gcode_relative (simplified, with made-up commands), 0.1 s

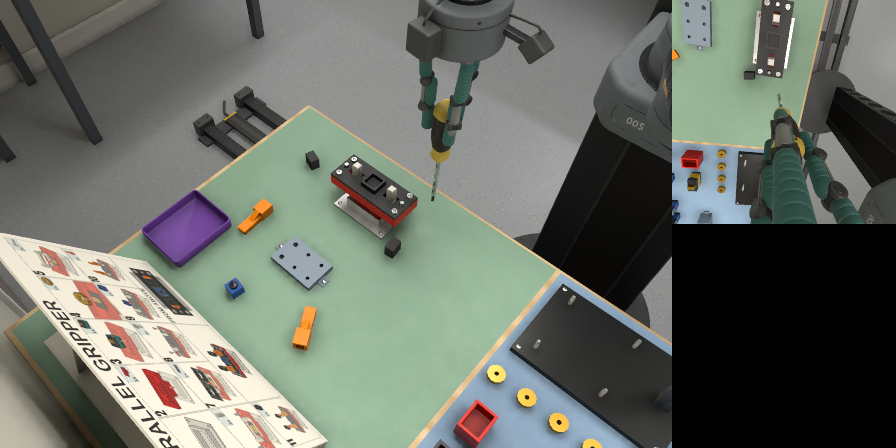R 354 -206 255, 1 0 -100, -62 -78 0, 31. Base. Camera 840 80 809, -40 -41 -82, -69 73 -3

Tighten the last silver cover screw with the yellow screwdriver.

G91 G1 X1.3 Y-10.1 Z-0.9 A0.0 B0.0 C-0.5 S22.1
